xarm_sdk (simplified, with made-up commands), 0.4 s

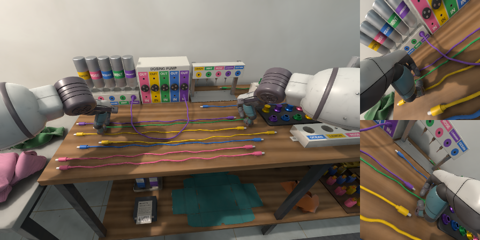R 806 -336 801, 0 -15 -99, 100 1 0, 5, tips 24 40 133, 27 76 135, 8 54 93. L 800 261 803, 3 16 -99, -100 -2 -4, 4, tips 24 -40 133, 27 -76 135, 9 -54 93. Base. Head -5 38. Camera 262 -7 1248, 78 -6 -62, -8 -100 0
right.set_servo_cartesian([805.7, -336.0, 800.9, 179.9, 8.8, 90.5])
right.set_gripper_position(33)
right.move_thumb(24.1, 40.3, 133.1)
right.move_index(26.6, 76.4, 135.2)
right.move_middle(8.3, 54.1, 93.0)
left.set_servo_cartesian([799.8, 260.6, 803.4, -177.8, 9.1, -88.7])
left.set_gripper_position(31)
left.move_thumb(24.1, -40.3, 133.4)
left.move_index(26.8, -75.8, 135.5)
left.move_middle(8.8, -54.5, 93.2)
base.move(0.0, 0.0, 0.0)
head.move(-4.6, 38.2)

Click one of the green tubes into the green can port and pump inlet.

right.set_servo_cartesian([806.5, -335.9, 797.9, 179.9, 8.8, 90.6])
right.set_gripper_position(13)
right.move_thumb(24.1, 43.8, 133.1)
right.move_index(26.7, 73.7, 135.3)
right.move_middle(8.3, 54.2, 93.0)
left.set_servo_cartesian([799.6, 261.0, 799.9, -177.9, 9.1, -88.8])
left.set_gripper_position(6)
left.move_thumb(24.2, -44.3, 133.4)
left.move_index(26.8, -72.2, 135.3)
left.move_middle(8.8, -54.5, 93.3)
base.move(0.1, 0.0, 0.0)
head.move(-4.5, 38.2)
